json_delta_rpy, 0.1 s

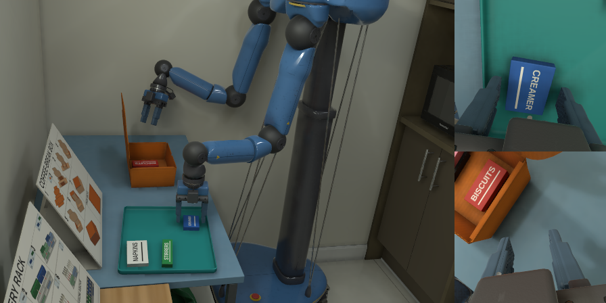R 516 -211 937, 28 34 -90, 71 -70 -5, 44. L 438 379 830, 0 0 -100, 99 -16 0, 68. Base. Camera 720 1686 1648, -26 -88 -40, -97 24 9

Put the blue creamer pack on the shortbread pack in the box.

{"left": {"position": {"x": 0.1, "y": 0.8, "z": -2.0}, "grip": 0.46}}
